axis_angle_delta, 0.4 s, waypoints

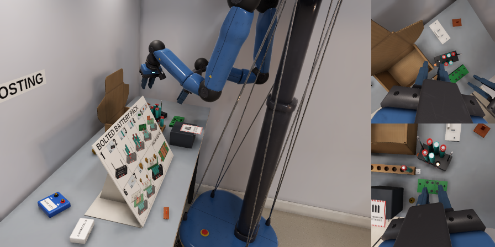R 396 -37 133, 37 21 -91, 49 -87 0, 26. L 528 97 221, 35 -22 -91, -54 -84 -1, 26. Base. Camera -169 1193 652, 35 -83 -44, -90 -43 10

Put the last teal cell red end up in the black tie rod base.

right position: 0.0 0.0 0.0
left position: 0.9 2.2 3.3; rotation: -0.02 -0.03 1.00 20.6
base: 0.0 0.0 0.1
